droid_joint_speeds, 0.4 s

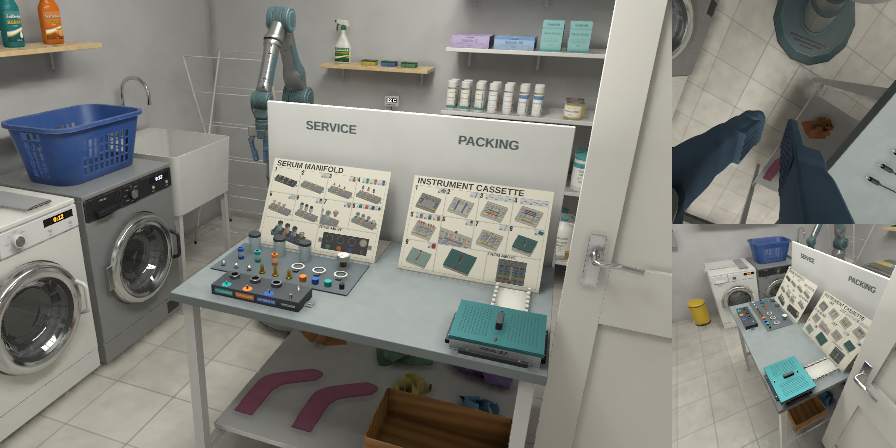R joints 9 22 129 0 29 -11, 428 -62 140, 0 0 -100, -5 100 0, 22. Torso joints 267. Base. Camera 2711 608 786, -92 -14 -37, -16 99 2

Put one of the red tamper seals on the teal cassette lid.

[0.00, 0.00, 0.00, 0.00, 0.00, 0.00, 0.75, 0.000, 0.011, 0.105, -0.008]
